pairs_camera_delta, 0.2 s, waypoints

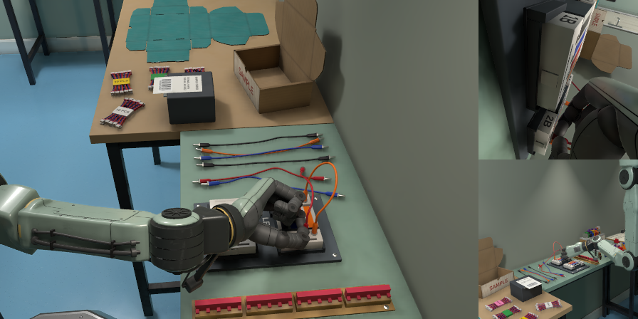R 120 118 783, 92 32 24, 1 -62 78, 0, tips 21 45 128, 25 64 132, 8 54 76, -14 52 68. Base. Camera 633, 1 -77 -64

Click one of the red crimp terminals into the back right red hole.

position x=-1 y=+5 z=+5 rotation rx=-0.2 ry=-0.7 rz=+0.5 thumb thumb_x=+5 thumb_y=+20 thumb_z=-11 index index_x=+5 index_y=-21 index_z=-15 middle middle_x=+0 middle_y=+0 middle_z=+0 ring ring_x=+0 ring_y=+0 ring_z=+1 | base forward=+0 left=+0 turn_left=+0.0
